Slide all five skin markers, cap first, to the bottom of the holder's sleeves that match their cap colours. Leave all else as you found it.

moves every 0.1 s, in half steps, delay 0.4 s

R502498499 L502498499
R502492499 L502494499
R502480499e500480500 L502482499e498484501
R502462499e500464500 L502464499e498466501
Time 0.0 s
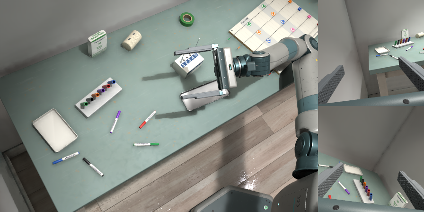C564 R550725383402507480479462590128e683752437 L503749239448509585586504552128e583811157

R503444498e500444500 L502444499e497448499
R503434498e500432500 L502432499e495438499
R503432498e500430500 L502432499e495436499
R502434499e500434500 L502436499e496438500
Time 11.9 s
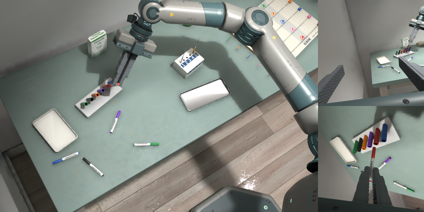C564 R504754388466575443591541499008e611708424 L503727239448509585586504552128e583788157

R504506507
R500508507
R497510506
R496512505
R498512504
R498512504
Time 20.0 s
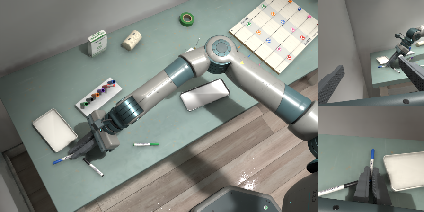C564 R471782334437571468456501590008e584719401 L503727238448509585586504552128e582788157

R505452504500502500500
R514416512494508497500
R525390522485518490500
R538378533471530482500e533442532
R547374544461542477500e545442541
R555382554452550473500e553450547
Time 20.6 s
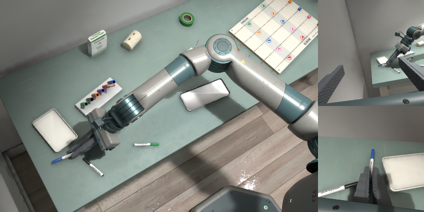C564 R471778334436571469457501590008e584718401 L503727238448509585586504552128e582788157

R562394561448556470500e556458548
R564406565446558467500e561462548
R566416565446558467500
R566428568445558465500 L503498501
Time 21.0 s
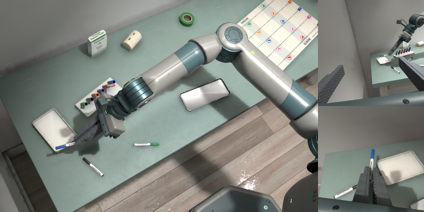C564 R477759340437571468473518595008e589709406 L503727238448509585586504552128e583788157

R567436570445560465500
R565448571446560464500
R565456571446560464500
R563466572447560466500
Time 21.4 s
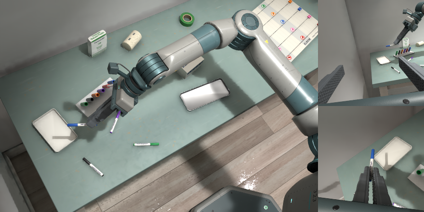C564 R486745349439572467508547588008e599702414 L503727238448509585586504552128e583788157

R561474573447562466500
R558484575448562463500
R557496578448562463500
R551508579448562463500
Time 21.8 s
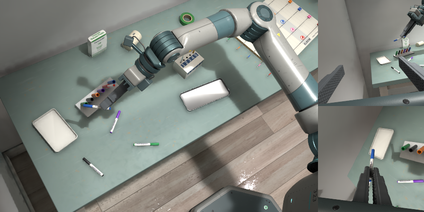C564 R496737361441573465544565562008e609700421 L503727239448509585586504552128e583788157

R548522581450562462500
R539544586451560464500e548516523
R527562586455558466500e542522520
R512572576466544474500
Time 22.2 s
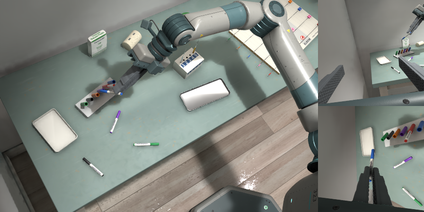C564 R505735372443574463571566522008e620700427 L503727239448509585586504552128e583788157

R501572560479528484500
R493562544 L502498499
R489550529
R491530517
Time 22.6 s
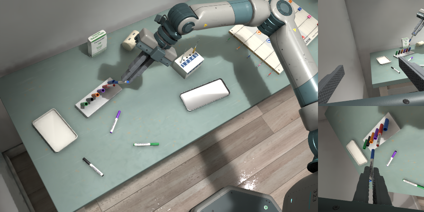C564 R511742386445574462583552481008e629703431 L503727239448509585586504552128e583788157

hold
R498504501
hold
R502500499
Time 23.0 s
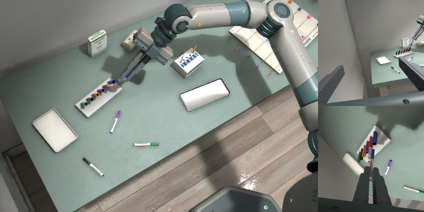C564 R510752393445575462584546471008e630707433 L503727239448509585586504552128e583788157

hold
hold
hold
hold
hold
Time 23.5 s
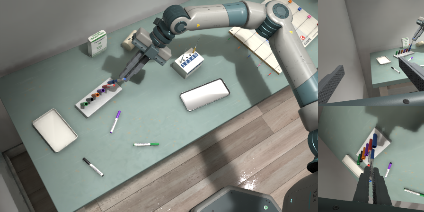C564 R509753393445575462584546470008e630708433 L503727239448509585586504552128e583788157

R501496497
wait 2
R502500499
R501504502499498498500
R502510503
R499510503
R498512504498500501500
R498510504
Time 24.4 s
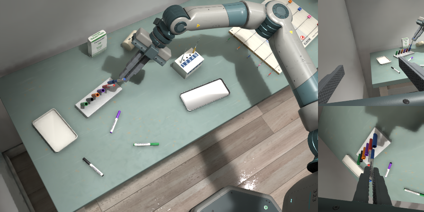C564 R509753393445575462584546471008e629708432 L503727239448509585586504552128e583788157

R496512505
R496512505
R496512505
R496512505
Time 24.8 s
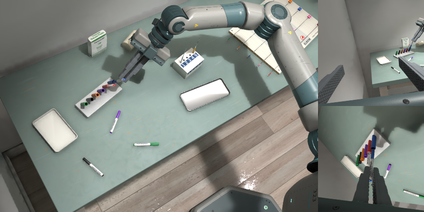C564 R508755394446575461584546471008e629709432 L503727239448509585586504552128e583788157

R496512505
R496510505
R496510505
R496512505
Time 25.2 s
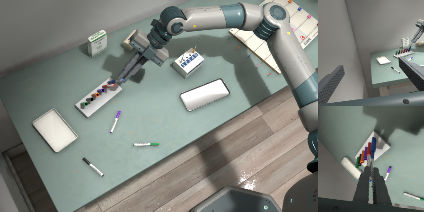C564 R508757395446574461584546471008e628710432 L503727239448509585586504552128e583788157

R496512505
R496512505
R496512505
R496510505
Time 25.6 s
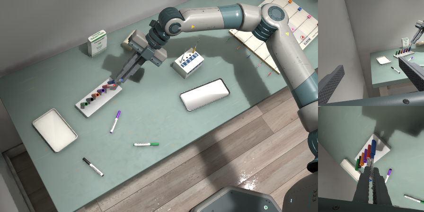C564 R507759396446574461584546471008e628711432 L503727239448509585586504552128e583788157

R498510504
R498510504
R497512502
R497510502
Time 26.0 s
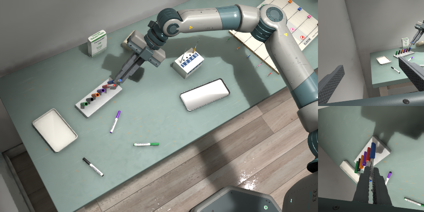C564 R506762397446574461584546471008e627712432 L503727239448509585586504552128e583788157

R497506502
hold
R500500500
hold
